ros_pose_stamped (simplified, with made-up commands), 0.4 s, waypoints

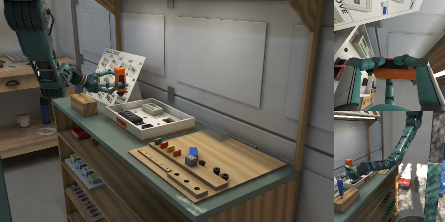R 514 338 1013, 88 -48 0, -22 -40 89, 40, tips 0 -20 146, 17 10 147, -39 23 154. Base. Camera -148 -1057 1389, 52 79 -32, 83 -56 -1
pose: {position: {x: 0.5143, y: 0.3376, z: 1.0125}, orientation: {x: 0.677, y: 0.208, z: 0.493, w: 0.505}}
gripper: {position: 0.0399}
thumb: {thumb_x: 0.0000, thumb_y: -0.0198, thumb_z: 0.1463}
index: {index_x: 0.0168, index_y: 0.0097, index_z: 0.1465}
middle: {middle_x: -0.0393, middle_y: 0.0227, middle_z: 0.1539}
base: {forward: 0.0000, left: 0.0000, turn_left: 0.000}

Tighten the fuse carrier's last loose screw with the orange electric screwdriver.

pose: {position: {x: 0.5134, y: 0.3369, z: 1.0099}, orientation: {x: 0.679, y: 0.207, z: 0.491, w: 0.504}}
gripper: {position: 0.0249}
thumb: {thumb_x: 0.0000, thumb_y: -0.0187, thumb_z: 0.1466}
index: {index_x: 0.0103, index_y: 0.0057, index_z: 0.1438}
middle: {middle_x: -0.0084, middle_y: 0.0047, middle_z: 0.1419}
